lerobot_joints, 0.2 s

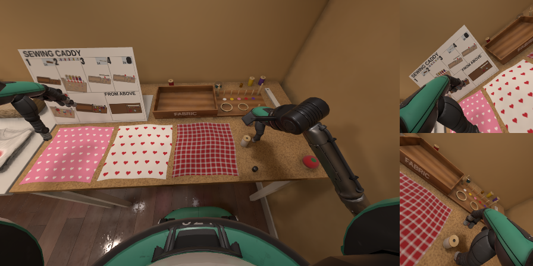R joints 5 37 -10 140 21 -92 33, 404 -206 900, 0 0 -100, 100 0 0, 60, tips 15 10 124, 24 84 126, 6 85 125, -10 40 66, -21 39 59. L joints -2 49 36 136 58 -99 16, 380 371 1020, 0 1 -100, -100 0 0, 96, tips 15 12 123, 21 -106 124, 4 -106 125, -13 -107 122, -28 -104 102. Torso joints 256. Base. Camera 125 -3 1297, 57 -2 -82, -4 -100 0
{"right_j1.pos": 5.4, "right_j2.pos": 36.8, "right_j3.pos": -9.8, "right_j4.pos": 140.0, "right_j5.pos": 21.1, "right_j6.pos": -92.4, "right_j7.pos": 33.1, "right_grip.pos": 62, "right_thumb_x.pos": 14.9, "right_thumb_y.pos": 9.7, "right_thumb_z.pos": 124.4, "right_index_x.pos": 23.9, "right_index_y.pos": 84.0, "right_index_z.pos": 125.5, "right_middle_x.pos": 6.4, "right_middle_y.pos": 85.1, "right_middle_z.pos": 125.3, "right_ring_x.pos": -9.8, "right_ring_y.pos": 40.2, "right_ring_z.pos": 66.3, "right_little_x.pos": -21.0, "right_little_y.pos": 38.8, "right_little_z.pos": 59.3, "left_j1.pos": -1.8, "left_j2.pos": 48.9, "left_j3.pos": 35.9, "left_j4.pos": 136.4, "left_j5.pos": 58.4, "left_j6.pos": -98.9, "left_j7.pos": 16.3, "left_grip.pos": 100, "left_thumb_x.pos": 15.0, "left_thumb_y.pos": 12.0, "left_thumb_z.pos": 123.1, "left_index_x.pos": 21.1, "left_index_y.pos": -105.7, "left_index_z.pos": 124.2, "left_middle_x.pos": 4.0, "left_middle_y.pos": -106.2, "left_middle_z.pos": 125.3, "left_ring_x.pos": -12.5, "left_ring_y.pos": -106.9, "left_ring_z.pos": 121.5, "left_little_x.pos": -28.1, "left_little_y.pos": -104.4, "left_little_z.pos": 102.2, "t1.pos": 255.6, "forward.pos": 0.0, "left.pos": 0.0, "turn_left.pos": 0.0}

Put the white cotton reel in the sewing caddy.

{"right_j1.pos": 3.2, "right_j2.pos": 36.6, "right_j3.pos": -10.9, "right_j4.pos": 138.9, "right_j5.pos": 18.9, "right_j6.pos": -89.3, "right_j7.pos": 33.4, "right_grip.pos": 63, "right_thumb_x.pos": 15.0, "right_thumb_y.pos": 9.1, "right_thumb_z.pos": 124.4, "right_index_x.pos": 23.8, "right_index_y.pos": 84.3, "right_index_z.pos": 125.5, "right_middle_x.pos": 6.1, "right_middle_y.pos": 84.9, "right_middle_z.pos": 125.3, "right_ring_x.pos": -9.6, "right_ring_y.pos": 40.3, "right_ring_z.pos": 66.4, "right_little_x.pos": -21.5, "right_little_y.pos": 38.8, "right_little_z.pos": 59.2, "left_j1.pos": -1.8, "left_j2.pos": 48.9, "left_j3.pos": 35.9, "left_j4.pos": 136.4, "left_j5.pos": 58.4, "left_j6.pos": -98.9, "left_j7.pos": 16.3, "left_grip.pos": 100, "left_thumb_x.pos": 15.0, "left_thumb_y.pos": 12.0, "left_thumb_z.pos": 123.1, "left_index_x.pos": 21.1, "left_index_y.pos": -105.7, "left_index_z.pos": 124.2, "left_middle_x.pos": 4.0, "left_middle_y.pos": -106.2, "left_middle_z.pos": 125.3, "left_ring_x.pos": -12.6, "left_ring_y.pos": -106.9, "left_ring_z.pos": 121.5, "left_little_x.pos": -28.1, "left_little_y.pos": -104.4, "left_little_z.pos": 102.2, "t1.pos": 255.7, "forward.pos": 0.0, "left.pos": 0.0, "turn_left.pos": 0.0}
